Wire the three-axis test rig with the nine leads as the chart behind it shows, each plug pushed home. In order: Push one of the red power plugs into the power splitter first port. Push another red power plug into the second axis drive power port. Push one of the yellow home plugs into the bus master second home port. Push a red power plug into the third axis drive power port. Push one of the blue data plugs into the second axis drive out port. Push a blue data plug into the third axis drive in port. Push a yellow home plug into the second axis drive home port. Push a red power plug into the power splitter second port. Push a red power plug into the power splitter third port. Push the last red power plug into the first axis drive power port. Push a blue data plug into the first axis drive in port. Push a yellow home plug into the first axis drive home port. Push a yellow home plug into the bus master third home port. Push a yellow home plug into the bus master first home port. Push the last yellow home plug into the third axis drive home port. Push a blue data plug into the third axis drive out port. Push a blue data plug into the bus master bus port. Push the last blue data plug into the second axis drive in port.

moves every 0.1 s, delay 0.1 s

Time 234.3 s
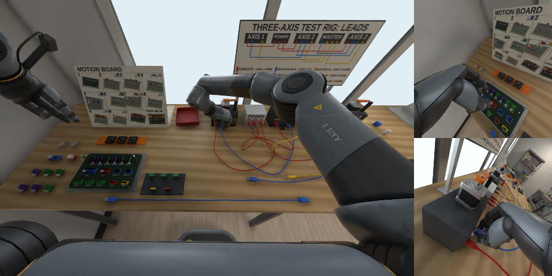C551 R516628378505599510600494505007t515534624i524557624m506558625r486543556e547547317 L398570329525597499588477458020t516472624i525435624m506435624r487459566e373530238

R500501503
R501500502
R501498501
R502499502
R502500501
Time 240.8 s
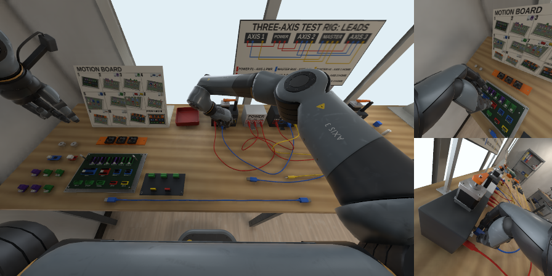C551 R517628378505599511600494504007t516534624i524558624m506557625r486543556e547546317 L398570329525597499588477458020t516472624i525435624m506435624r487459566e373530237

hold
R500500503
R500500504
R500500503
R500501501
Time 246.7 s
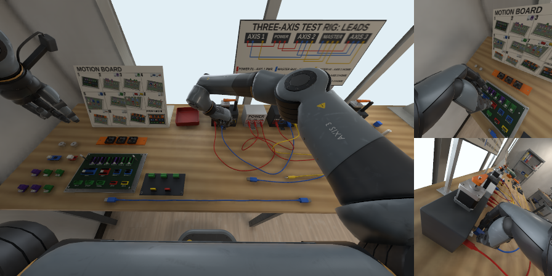C551 R516627378505599511600494505007t516534624i524558624m506557625r486543556e547546317 L398570329525597499588477458020t516472624i525435624m506435624r487459566e373530237

hold
R500500502
R501501501
hold
R500500500t506529489m500488494
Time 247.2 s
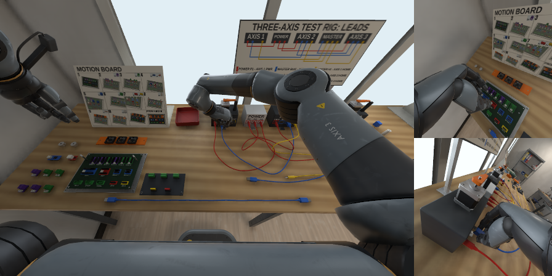C551 R516627377505599511600494504007t516534624i524558624m506557625r486543556e547546317 L398570329525597499588477458020t516472624i525435624m506435624r487459566e373530237

R501500499
R502501500
R502500502
hold
R500500502
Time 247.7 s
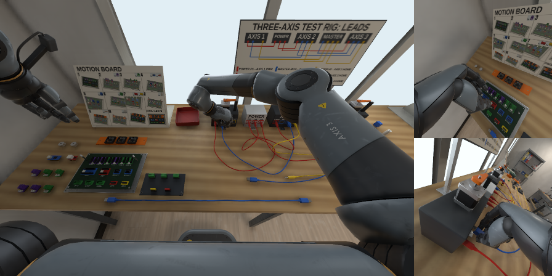C551 R517628377505599511600494505007t517534624i525558624m506557625r486543556e548546317 L398570329525597499588477458020t516472624i525435624m506435624r487459566e373530237

R500500503
R501499503
R501499502
R501501501
R502501501
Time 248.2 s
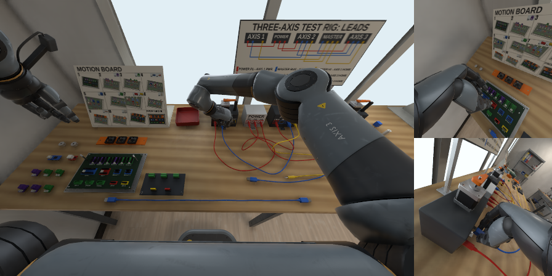C551 R517628377505599511600494505007t516534624i525558624m506557625r486543556e548546317 L398570329525597499588477458020t516472624i525435624m506435624r487459566e373530237

hold
R501501500
R501501500
R501501501
R501501502
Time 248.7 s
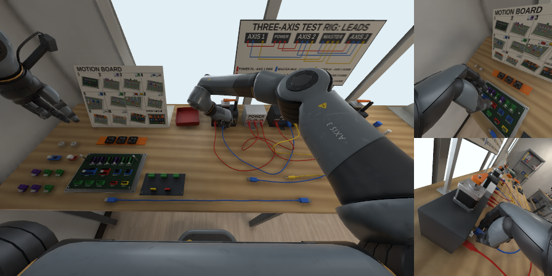C551 R517628377505599511600494505007t517534624i524558624m506557625r486543556e548546317 L398570329525597499588477458020t516472624i525435624m506435624r487459566e373530237

hold
R501500502
hold
R501501502
R501502501
hold
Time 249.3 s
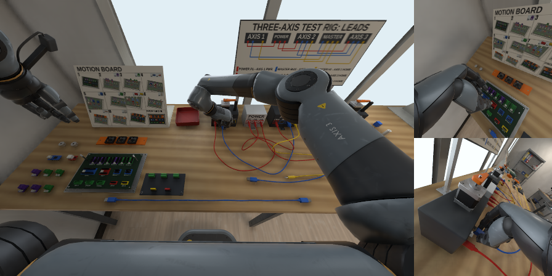C551 R517628378505599511600494505007t516534624i524558624m506557625r486543556e548546317 L398570329525597499588477458020t516472624i525435624m506435624r487459566e373530237

R501502500
R501503499
R501502500
R500500502
R500499502
